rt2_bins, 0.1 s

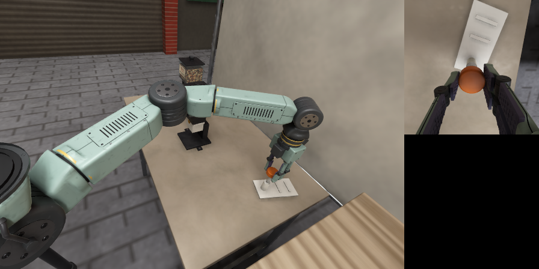R 862 -6 114, 1 0 -100, 0 -100 0, 37. Base. Camera 407 -237 608, 40 65 -65, 89 -45 10

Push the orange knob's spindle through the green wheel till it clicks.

0 128 128 137 128 128 128 197 128 128 128
